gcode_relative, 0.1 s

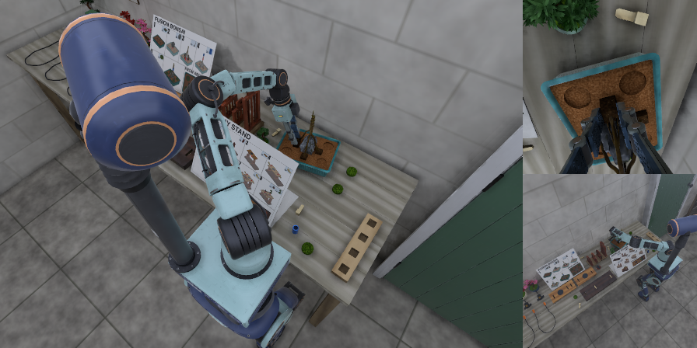R 565 159 98, 7 -34 -94, 98 21 0, 25. Base. Camera -183 -208 1026, 46 33 -82, 58 -82 -1

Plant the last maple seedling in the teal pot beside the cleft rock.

G91 G1 X0.0 Y0.1 Z-2.2 A0.0 B0.0 C0.0 S1.1
